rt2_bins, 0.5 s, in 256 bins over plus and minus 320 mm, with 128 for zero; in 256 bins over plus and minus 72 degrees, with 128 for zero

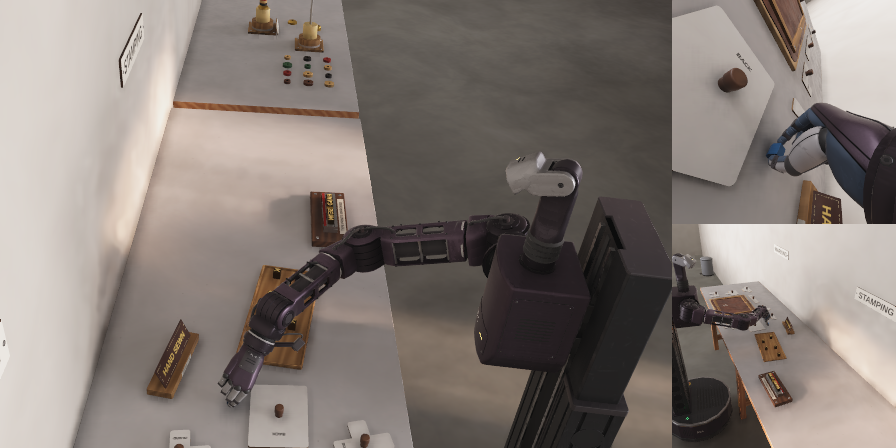R 602 102 802, 38 -2 -92, 12 99 2, 9, tips 13 23 105, 13 53 106, 5 37 62, -8 33 55, -18 33 50. Base. Camera 427 1104 1983, 1 -81 -58, -99 -7 9

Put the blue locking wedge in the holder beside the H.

0 128 128 128 128 128 128 255 128 131 127 128 125 127 128 128 127 128 128 127 128 128 127 128 128 128
